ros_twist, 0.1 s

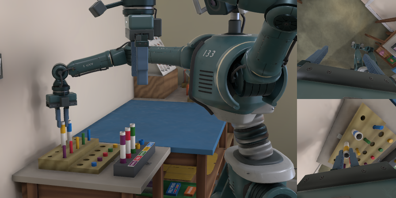R 579 -434 130, 0 0 -100, -92 -39 0, 18. L 358 402 436, 0 0 -100, 0 -100 0, 110. Base. Camera 451 1312 563, -12 -97 -19, -99 12 -1

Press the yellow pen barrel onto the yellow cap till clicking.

right_twist: {linear: {x: -0.021, y: 0.009, z: 0.232}, angular: {x: 0.00, y: 0.00, z: 0.00}}
right_gripper: {position: 0.000}
left_twist: {linear: {x: 0.000, y: 0.000, z: 0.000}, angular: {x: 0.00, y: 0.00, z: 0.00}}
left_gripper: {position: 0.110}
cmd_vel: {linear: {x: 0.000, y: 0.000}, angular: {z: 0.00}}
